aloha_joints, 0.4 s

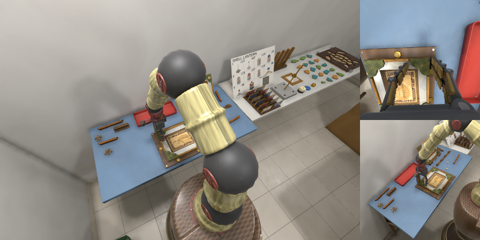R joints 0 12 40 98 0 30 95, 525 3 57, 0 0 -100, 100 -9 0, 70. Torso joints 267. Base. Camera 41 154 899, 50 -30 -81, -52 -86 0
[-0.004, 0.205, 0.697, 1.713, 0.003, 0.524, 1.660, 0.53, 0.267, 0.000, 0.000, 0.000]

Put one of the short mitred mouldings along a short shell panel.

[-0.124, 0.249, 0.647, 1.633, 0.000, 0.613, 1.791, 0.23, 0.267, 0.000, 0.000, 0.000]
